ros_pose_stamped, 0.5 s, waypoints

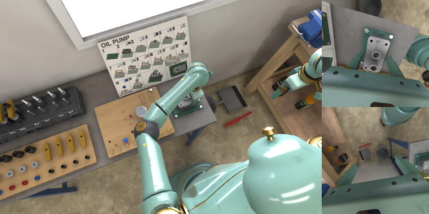R 310 -381 235, 0 0 -100, 0 100 0, 110. L 486 -59 88, 0 0 -100, -100 1 0, 66. Base. Camera 189 211 953, 33 -13 -94, -38 -93 0
right_pose: {position: {x: 0.3099, y: -0.3812, z: 0.2354}, orientation: {x: 0.000, y: -1.000, z: 0.000, w: 0.000}}
right_gripper: {position: 0.1100}
left_pose: {position: {x: 0.4863, y: -0.0586, z: 0.0883}, orientation: {x: -0.704, y: 0.710, z: 0.000, w: 0.001}}
left_gripper: {position: 0.0655}
base: {forward: 0.0000, left: 0.0000, turn_left: 0.000}

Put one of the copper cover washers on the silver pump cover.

right_pose: {position: {x: 0.3099, y: -0.3811, z: 0.2356}, orientation: {x: 0.000, y: -1.000, z: 0.000, w: 0.000}}
left_pose: {position: {x: 0.4867, y: 0.0264, z: 0.1314}, orientation: {x: -0.797, y: 0.603, z: 0.001, w: 0.001}}
left_gripper: {position: 0.0394}
base: {forward: 0.0000, left: 0.0001, turn_left: 0.000}
